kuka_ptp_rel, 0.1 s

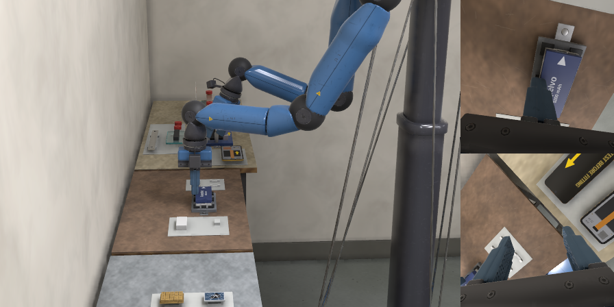R joints 5 -4 116 0 -90 -150, 478 -248 132, 38 -4 -93, -53 -83 -18, 73. L joints -20 22 69 -1 -91 110, 540 48 46, 2 1 -100, -100 0 -2, 0. Torso joints 802. Base. Camera 510 1962 751, -4 -95 -30, -100 4 -1

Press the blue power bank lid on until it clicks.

; hold
